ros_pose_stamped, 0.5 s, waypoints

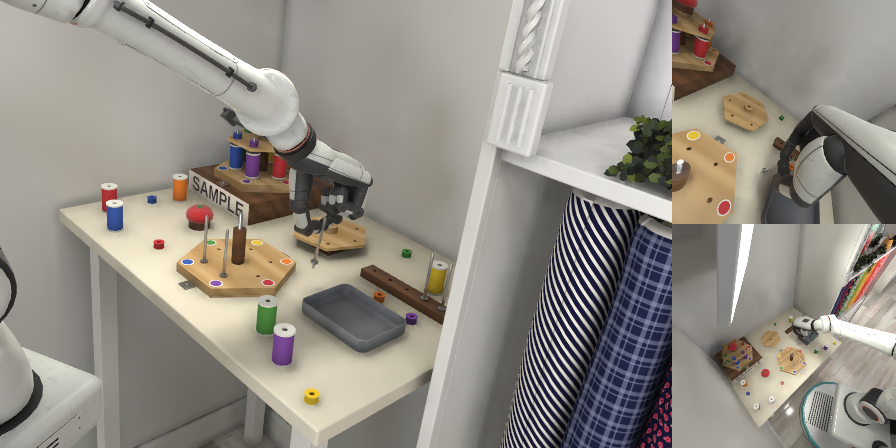R 546 -268 114, 8 -5 -100, 90 -42 9, 0, tips 24 54 155, 26 75 157, 9 64 90, -14 60 80, -31 59 73. Camera -412 -619 587, 86 30 -41, 37 -92 12
pose: {position: {x: 0.5459, y: -0.2679, z: 0.1141}, orientation: {x: 0.843, y: 0.536, z: 0.018, w: 0.042}}
gripper: {position: 0.0000}
thumb: {thumb_x: 0.0243, thumb_y: 0.0539, thumb_z: 0.1546}
index: {index_x: 0.0264, index_y: 0.0747, index_z: 0.1571}
middle: {middle_x: 0.0094, middle_y: 0.0640, middle_z: 0.0900}
ring: {ring_x: -0.0142, ring_y: 0.0604, ring_z: 0.0800}
little: {little_x: -0.0313, little_y: 0.0592, little_z: 0.0728}

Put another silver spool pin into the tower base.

pose: {position: {x: 0.5090, y: -0.1846, z: 0.1083}, orientation: {x: 0.843, y: 0.536, z: 0.025, w: 0.046}}
thumb: {thumb_x: 0.0253, thumb_y: 0.0608, thumb_z: 0.1515}
index: {index_x: 0.0274, index_y: 0.0677, index_z: 0.1531}
middle: {middle_x: 0.0094, middle_y: 0.0640, middle_z: 0.0899}
ring: {ring_x: -0.0142, ring_y: 0.0614, ring_z: 0.0790}
little: {little_x: -0.0306, little_y: 0.0589, little_z: 0.0731}
